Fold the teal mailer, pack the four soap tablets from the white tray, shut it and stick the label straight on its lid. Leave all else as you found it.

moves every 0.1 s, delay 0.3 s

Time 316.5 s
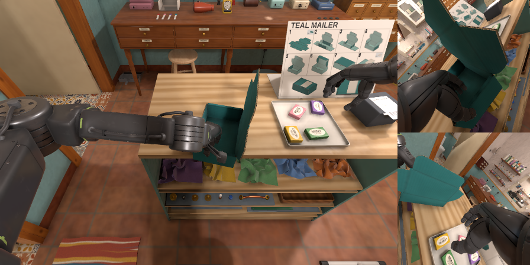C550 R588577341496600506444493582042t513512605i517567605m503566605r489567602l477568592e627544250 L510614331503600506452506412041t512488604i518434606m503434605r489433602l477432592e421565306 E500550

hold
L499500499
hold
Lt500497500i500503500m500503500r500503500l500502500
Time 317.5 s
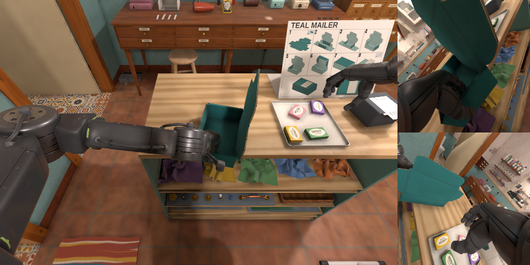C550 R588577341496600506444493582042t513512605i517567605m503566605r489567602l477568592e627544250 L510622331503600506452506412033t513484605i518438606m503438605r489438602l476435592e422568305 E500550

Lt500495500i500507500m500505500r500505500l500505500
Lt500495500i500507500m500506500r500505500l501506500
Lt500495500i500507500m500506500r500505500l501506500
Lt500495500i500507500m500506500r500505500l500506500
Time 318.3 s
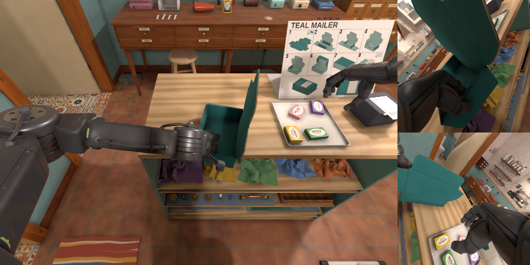C550 R588577341496600506444493582042t513512605i517567605m503566605r489567602l477568592e627544250 L510622331503600506452507412010t513474605i518452607m503451606r489449602l477447592e422568305 E500550

Lt503474490i498517494m501504497
Lt503472488i498518492m501505497
Li497519492r501505498
Li496518492r502506497
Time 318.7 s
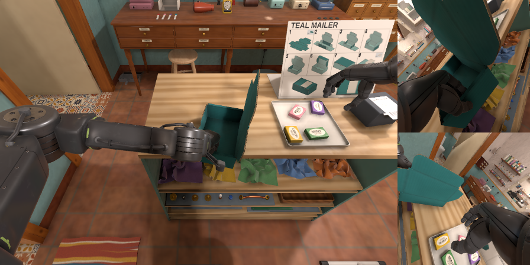C550 R588577341496600506444493582042t513512605i517567605m503566605r489567602l477568592e627544250 L510622331503600506452506412006t513473604i518454606m503456605r489458603l476457592e422568305 E500550

L498499500501501500500
L493499503501510500500
L488499507500521500500
L484499511500530500500
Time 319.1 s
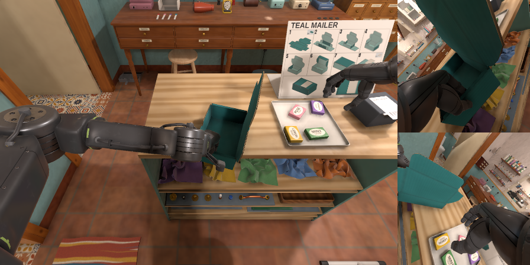C550 R588577341496600506444493582042t513512605i517567605m503566605r489567602l477568592e627544250 L510622331503600506452506412004t513472604i517455606m504456604r489459603l476459592e422568305 E500550

L483499514499534500500
L484499517500535499500
L486499520500536499500e491468500
L488499523500536499500e501468504
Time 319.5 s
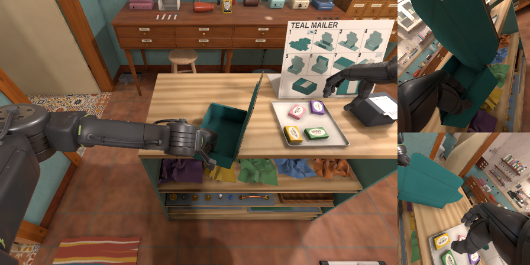C550 R588577341496600506444493582042t513512605i517567605m503566605r489567602l477568592e627544250 L508622332503600506442506419004t514472604i517454607m504456604r490460603l477460592e417566304 E500550

L490499527500535499500
L493498530501535499500t500474488i499520491r500502499
L496498531501535498500
L500499531501536498500
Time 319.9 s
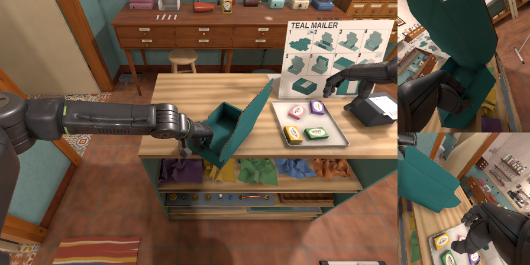C550 R588577341496600506444493582042t513512605i517567605m503566605r489567602l477568592e627544250 L504623337504600503416505445004t515472604i517454607m504457604r490462602l477460592e413558303 E500550

L503499530500536498500
L506499529500537498500
L508499527500535498500t499474489m500503499r501503498
L507498519500526498500
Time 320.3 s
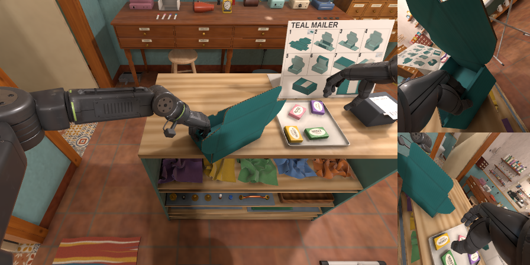C550 R588577341496600506444493582042t513512605i517567605m503566605r489567602l477568592e627544250 L502622346505600501402505479003t515472604i517454607m504457604r490461602l477460592e417559305 E500550

L505499510500516499500
hold
hold
L499499499
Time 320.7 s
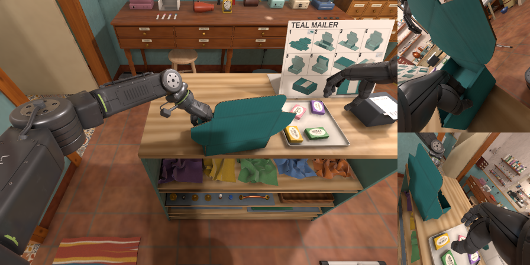C550 R588577341496600506444493582042t513512605i517567605m503566605r489567602l477568592e627544250 L504622356506600498402507519004t515471604i517454607m504457604r490461602l477460592e432567308 E500550

L499499499501500500500
Lt498480492i500515494m500503499r500502499
Lt499493498i500505498m500501499r500501500
Lt500501500i499500500m500499500r500499500l500499500
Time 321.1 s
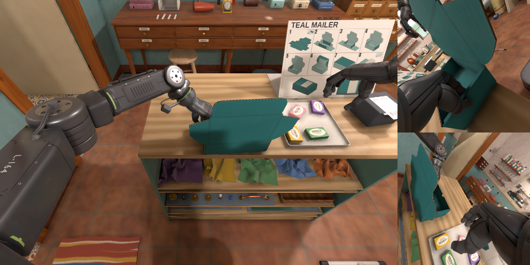C550 R588577341496600506444493582042t513512605i517567605m503566605r489567602l477568592e627544250 L505622357507600498404507526004t514471604i517454607m504456604r490461602l477460592e436567309 E500550

Lt500501500i499499500m500499500r500499500l500498500
Lt500501500i500499500m500498500r500498499l500497500
Lt500502500i500498500m500497500r500497500l500497500
Lt499505499i500494499m500494500r500493500l500494500
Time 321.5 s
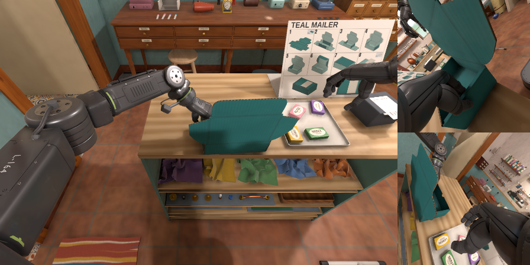C550 R588577341496600506444493582042t513512605i517567605m503566605r489567602l477568592e627544250 L505622357507600498404507525007t515473605i516452607m504455604r489460602l477459592e435567309 E500550

Lt499509499i500488498m500489500r500486501l500485500
Lt499513500i501485499m500484501r500482500l499482500
Lt499511500i501487499m500485501r500481500l500481500
Lt499505501i501493500l500489500
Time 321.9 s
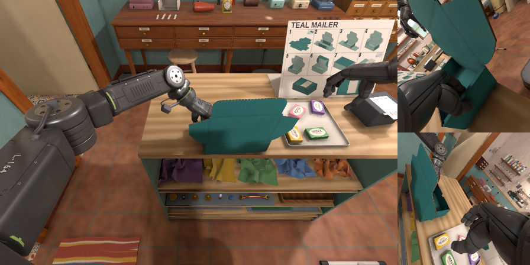C550 R588577341496600506444493582042t513512605i517567605m503566605r489567602l477568592e627544250 L505622357507600498404507525015t514477604i516448606m504450604r489455602l477454592e435567309 E500550

Lt499501500l501494499
hold
hold
hold
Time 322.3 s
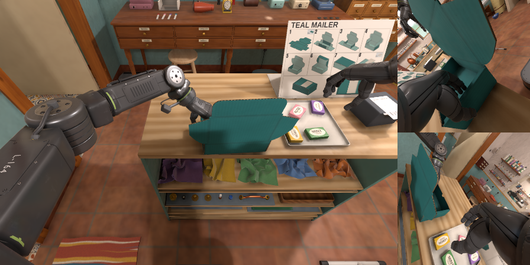C550 R588577341496600506444493582042t513512605i517567605m503566605r489567602l477568592e627544250 L505622357507600498404507525042t513488605i517434605m504434605r489434602l476433592e435567309 E500550

hold
hold
hold
L499499498
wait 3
L498473500e498483503
L496449501500499500500e492471503
L486442502500493499500e477467500
L475453502500487498500
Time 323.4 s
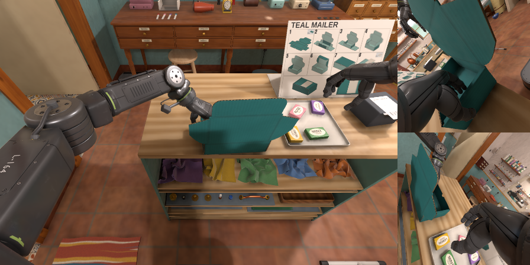C550 R588577341496600506444493582042t513512605i517567605m503566605r489567602l477568592e627544250 L505622357507600498404507525041t513487604i518433605m504433605r489433602l477432591e435567309 E500550

L465466503499482497500
L460473504499479496500
L454477502499475496500
L449478499500471496500
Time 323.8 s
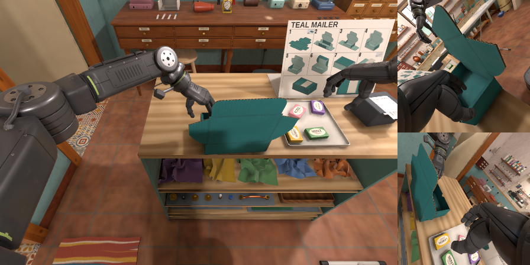C550 R588577341496600506444493582042t513512605i517567605m503566605r489567602l477568592e627544250 L501607358507600499402507518041t513487604i518433605m504433605r489433602l477432591e429559309 E500550

L445478496500469496500e440483468
L445479494500469496500
L459484494500477497500
hold
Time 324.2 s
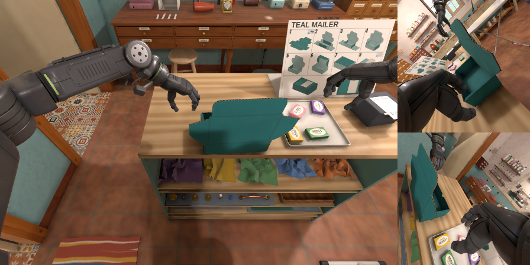C550 R588577341496600506444493582042t513512605i517567605m503566605r489567602l477568592e627544250 L487600359511599501401511491041t513487604i518433605m504433605r489433602l477432591e414555303 E500550

L490497497
hold
hold
L499499499
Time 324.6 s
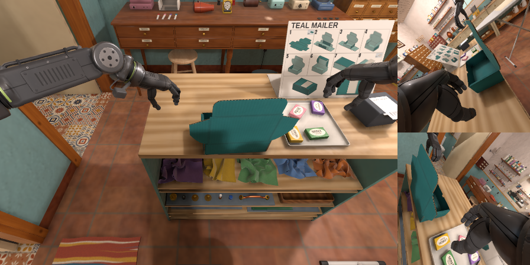C550 R588577341496600506444493582042t513512605i517567605m503566605r489567602l477568592e628544250 L476595358514599505406514469041t513487604i518433605m504433605r489433602l477432591e400550295 E500550

hold
L498499499
B500499500
L497500499 B501498500
L496499498 B501497500
L495499498 B501496501
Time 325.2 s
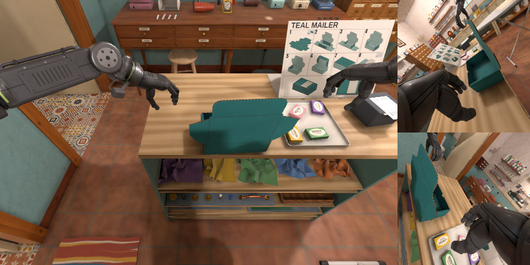C550 R588577341496600506444493582042t513512605i517567605m503566605r489567602l477568592e627544250 L475595358513599504406514468041t513487604i518433605m504433605r489433602l477432591e399550294 E500550

L494499497 B501495501
L493499497 B502494501
L493500497 B502493500
L491500497 B502492501
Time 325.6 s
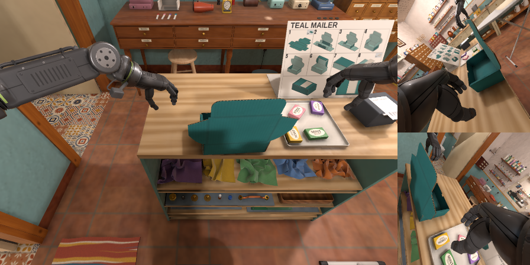C550 R588577341496600506444493582042t513512605i517567605m503566605r489567602l477568592e627544250 L474595358513599504406514468041t513487604i518433605m504433605r489433602l477432591e398550293 E500550

L490500496 B502492501
L489499496 B502491501
L488499496500501500500 B503490501
L487499496 B503490501
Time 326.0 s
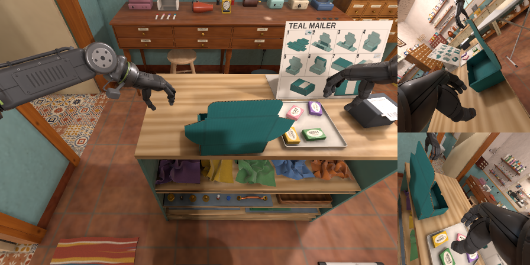C550 R588577341496600506444493582042t513512605i517567605m503566605r489567602l477568592e628544250 L472595357514599504406514468041t513487604i518433605m504433605r489433602l477432591e397551292 E500550

L487500496 B503489501
L485500495 B503488501
L485499494 B503487502
L484499494 B504487502
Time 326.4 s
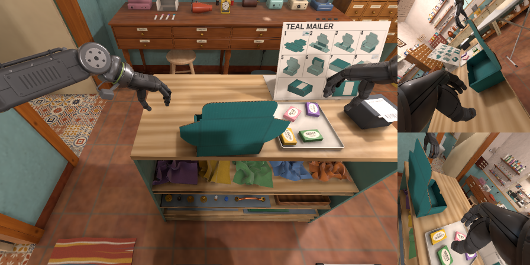C550 R588577341496600506444493582042t513512605i517567605m503566605r489567602l477568592e627544250 L469595356513599504406514468041t513487604i518433605m504433605r489433602l477432591e395551291 E500550

L483499495 B504486501
L482500495500501500500 B504486501
L482500495e492498492 B504485502
L481499494 B504485502
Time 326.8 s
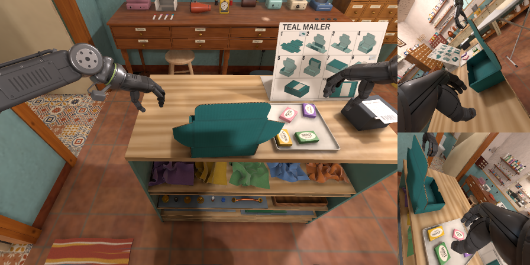C550 R588577341496600506444493582042t513512605i517567605m503566605r489567602l477568592e628544250 L465595355514599504406514469041t513487604i518433605m504433605r489433602l477432591e393552288 E500550

L480499494 B504484502
L480499494 B504484502
L480500494 B505483502
L480500494500501500500 B505483501
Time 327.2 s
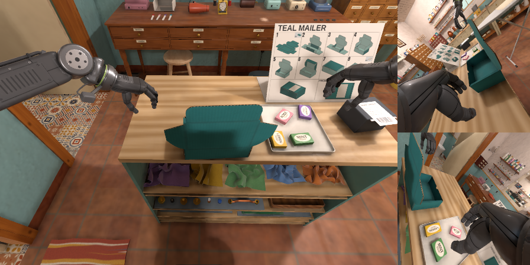C550 R588577341496600506444493582042t513512605i517567605m503566605r489567602l477568592e628544250 L459595354514599504406514469041t513487604i518433605m504433605r489433602l477432591e390552285 E500550

L479500494 B505483502
L478499494 B504483502
L478499493 B505482502
L478499493 B505482502
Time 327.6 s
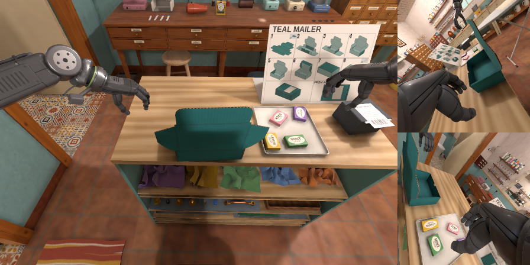C550 R588577341496600506444493582042t513512605i517567605m503566605r489567602l477568592e628544250 L453595352514599504406514470041t513487604i518433605m504433605r489433602l477432591e387552282 E500550

L479500494 B505482502
L478500495500501501500 B504482502
L477500494 B505482502
L477499493 B505482502
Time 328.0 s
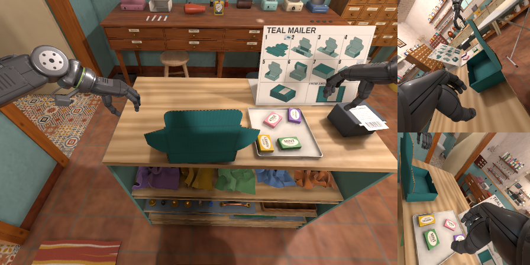C550 R588577341496600506444493582042t513512605i517567605m503566605r489567602l477568592e628544250 L446595351514599504406514470041t513487604i518433605m504433605r489433602l477432591e384553279 E500550

L478499494 B505483502
L478499494 B505483502
L478499494500501500500 B505483502
L478500494 B504482502
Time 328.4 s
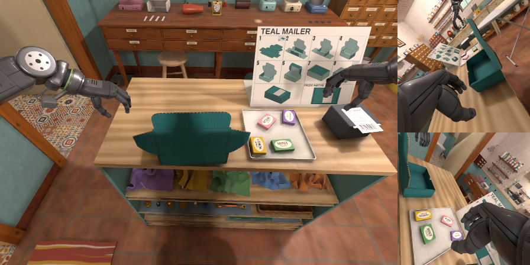C550 R588577341496600506444493582042t513512605i517567605m503566605r489567602l477568592e628544250 L440595349513599504405514471041t513487604i518433605m504433605r489433602l477432591e382553275 E500550

L479500494 B504483502
L480499494 B504484502
L480499495e496496494 B505484501
L480500495 B505484501
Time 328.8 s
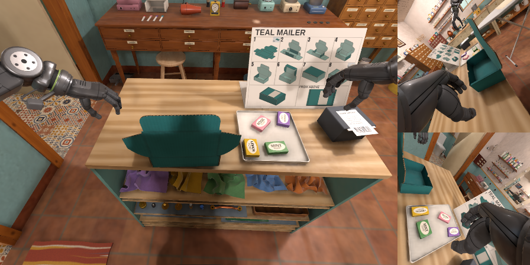C550 R588577341496600506444493582042t513512605i517567605m503566605r489567602l477568592e628544250 L433595348513599504405514472041t513487604i518433605m504433605r489433602l477432591e380553272 E500550

L481500495500501500500 B504484502
L482499495 B504485502
L482499494 B504486502
L482499495 B504487501
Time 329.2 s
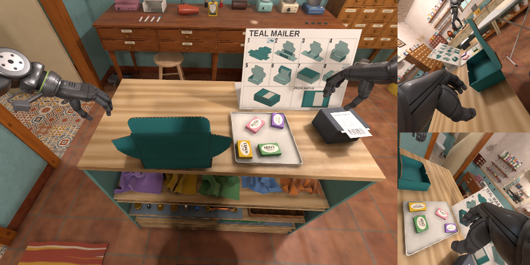C550 R588577341496600506444493582042t513512605i517567605m503566605r489567602l477568592e628544250 L427595346513599504405514472041t513487604i518433605m504433605r489433602l477432591e379553270 E500550

L483500496 B503487501
L484500496 B503487501
L485499496 B503488502
L486499496 B503489502
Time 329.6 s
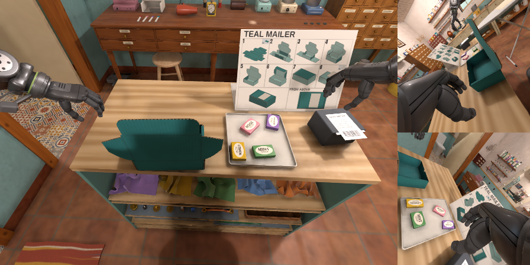C550 R588577341496600506444493582042t513512605i517567605m503566605r489567602l477568592e628544250 L422595345513599504405514473041t513487604i518433605m504433605r489433602l477432591e378552268 E500550

L486499496 B503490501
L487500497500501500500 B503490501
L488500497 B503491501
L490500497 B502492501
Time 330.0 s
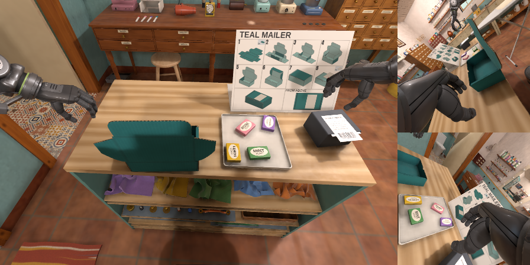C550 R588577341496600506444493582042t513512605i517567605m503566605r489567602l477568592e627544250 L417595344513599504405514473041t513487604i518433605m504433605r489433602l477432591e377553266 E500550

L491499497 B502493501
L491499497 B502494501
L492499497 B501494501
L494500498 B501495500
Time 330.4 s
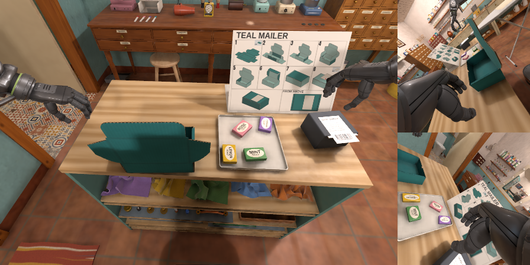C550 R588577341496600506444493582042t513512605i517567605m503566605r489567602l477568592e628544250 L413595344513599504405514474041t513487604i518433605m504433605r489433602l477432591e377553265 E500550

L495500497 B501496500
B501497500
L497500499
L498499499
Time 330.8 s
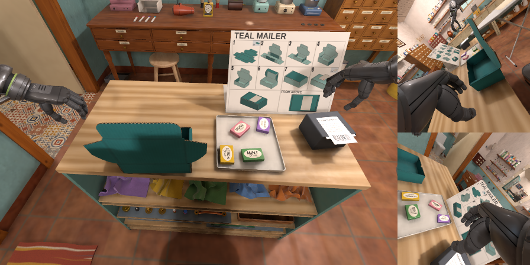C550 R588577341496600506444493582042t513512605i517567605m503566605r489567602l477568592e628544250 L411595343513599504405514474041t513487604i518433605m504433605r489433602l477432591e377553264 E500550

hold
hold
hold
hold
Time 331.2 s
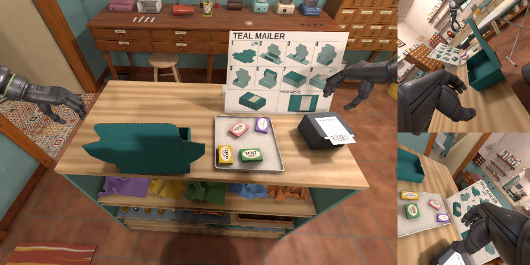C550 R588577341496600506444493582042t513512605i517567605m503566605r489567602l477568592e627544250 L410595343513599504405514474041t513487604i518433605m504433605r489433602l477432591e376553264 E500550

hold
Rt500498500i501503501m500501500r500499500
Rt500491501i501511502m500507501r500489497l501494500
Rt500483500i502515501m501515501r501474483l504477493
Rt500481499i502517498m502519500r502469463l506465476
Rt500487498m502516499r502481460l504474463
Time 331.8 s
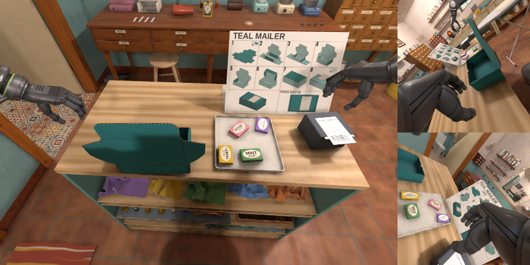C550 R588577341496600506444493582045t513511605i518569606m503567605r489566602l477568592e628544250 L410595343513599504405514474041t513487604i518433605m504433605r489433602l477432591e376553264 E500550

Rr501494477
Ri500502499m500503499l500499485
Rr500500498
R498502498500501500500t500503501i500495501m500497500r500500496l500501496
